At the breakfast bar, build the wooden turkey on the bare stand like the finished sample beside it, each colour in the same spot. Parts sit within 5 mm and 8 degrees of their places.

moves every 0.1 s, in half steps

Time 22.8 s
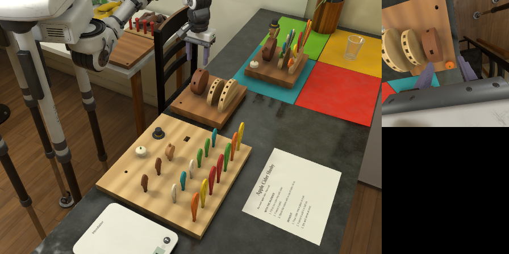C544 R506677520501600501412500548053e458640594

R452488400
R452500400
R451508398498502500500e552484449
R450514401e563500444
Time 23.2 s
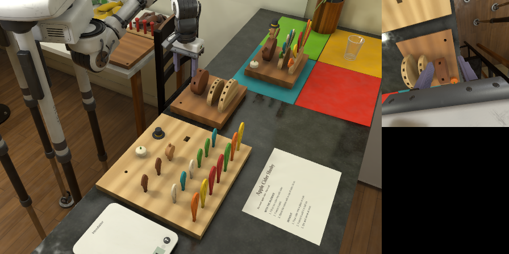C544 R495677499501600501412500548053e467634584

R450518401e573514435
R452520400e573514427
R452524400e565504419
R452524402e565512411
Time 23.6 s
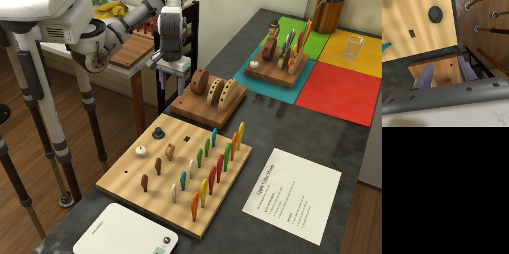C544 R485681479501600501413500549053e482635568

R452526402e559508404
R452526402e556516396
R452528402e550520390
R450530403e538512390
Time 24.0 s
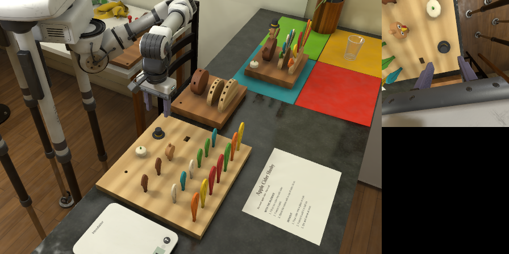C544 R474686458501600501413500549053e493638546

R453530404e530514390
R457532414e527530395
R462536425e518528410
R474532451e509518442
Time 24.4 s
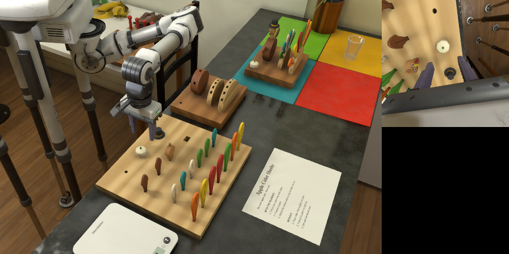C544 R465693440501600501413500549053e498643523

R486526475e504510472
R496514491
hold
R500500500
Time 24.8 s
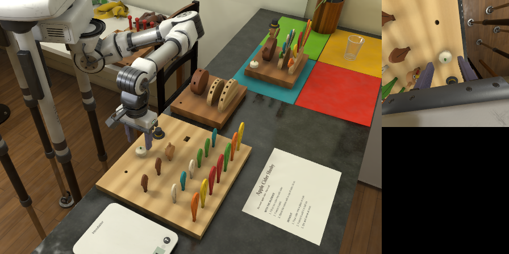C544 R463697437501600500413501549053e499644519

hold
R500502500
R500510500
R500522502
R500534502
